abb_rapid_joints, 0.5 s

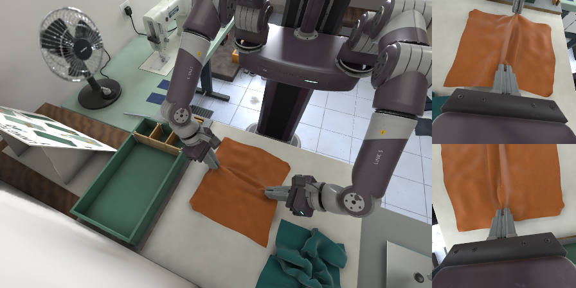R joints 6 34 43 58 -146 -51 -115, 536 -139 53, 3 43 -90, 100 -6 1, 4. L joints 4 53 28 54 -126 -65 -130, 560 56 55, -3 -74 -67, -100 6 -1, 3. Torso joints 703. Base. Camera 814 15 657, -49 -25 -84, -39 92 -4
T_ROB_R: MoveAbsJ [5.6,33.6,42.8,58.0,-146.3,-51.2,-115.4], vmax, fine, tool0;
T_ROB_R: g_MoveTo 4.0;
T_ROB_L: MoveAbsJ [3.6,52.7,28.2,53.6,-126.0,-65.3,-129.8], vmax, fine, tool0;
T_ROB_L: g_MoveTo 3.1;
Set_torso [702.6];
Set_base [0.0,0.0,0.0];

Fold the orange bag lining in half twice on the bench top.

T_ROB_R: MoveAbsJ [5.1,32.5,30.9,53.4,-152.5,-67.4,-105.8], vmax, fine, tool0;
T_ROB_R: g_MoveTo 0.0;
T_ROB_L: MoveAbsJ [4.5,41.3,24.3,57.6,-129.2,-71.2,-119.6], vmax, fine, tool0;
T_ROB_L: g_MoveTo 5.8;
Set_base [-0.1,0.0,0.0];
